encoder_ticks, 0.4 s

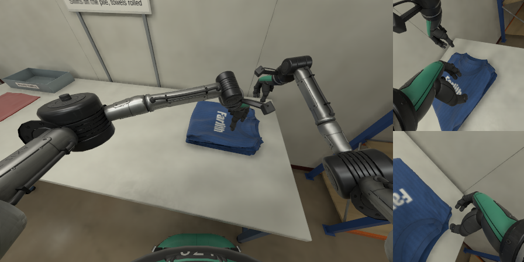R joints 54 28 -22 71 33 -75 7, 668 -292 967, 1 0 -100, 100 4 1, 44, tips 15 17 125, 23 76 125, 6 76 125, -10 40 66, -21 39 59. L joints 82 8 -84 85 52 -64 44, 504 -156 967, 1 -1 -100, -79 61 -1, 50, tips 15 -14 125, 24 -80 125, 6 -79 125, -10 -40 66, -21 -39 60. Torso joints 290. Base. Head 0 43. Camera 117 0 1343, 67 0 -74, 0 -100 0
2661,2364,1800,2859,2419,1196,2133,44,15,17,125,23,76,125,6,76,125,-10,40,66,-21,39,59,2982,2138,1091,3013,2642,1320,2546,50,15,-14,125,24,-80,125,6,-79,125,-10,-40,66,-21,-39,60,290,0,0,2048,2049,2538

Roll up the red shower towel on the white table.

2605,2414,1827,2984,2434,1134,2165,44,15,17,125,23,77,126,6,76,125,-10,40,65,-21,39,59,2987,2294,1110,3151,2654,1286,2576,50,16,-14,125,24,-79,125,6,-79,125,-10,-40,65,-21,-39,60,289,0,0,2048,2047,2537
